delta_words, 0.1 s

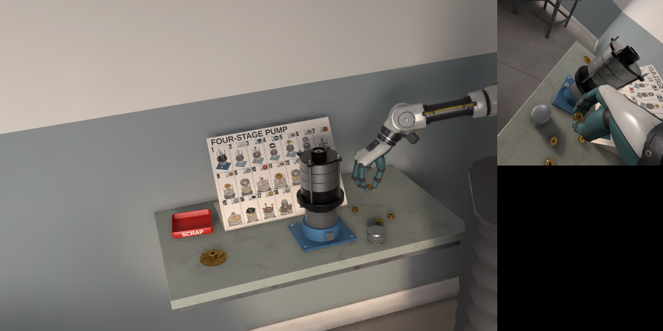R 293 731 1349, 0 100 -1, -98 0 -19, 12, tips 15 33 123, 24 59 125, 6 61 125, -10 43 56, -22 42 51. Base. Camera 880, -4 43 90, 100 9 0

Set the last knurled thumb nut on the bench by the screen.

R right 2 down 49 cw 21 close 12t502516495i498490496m500493497r500500500l501499501 B500500500
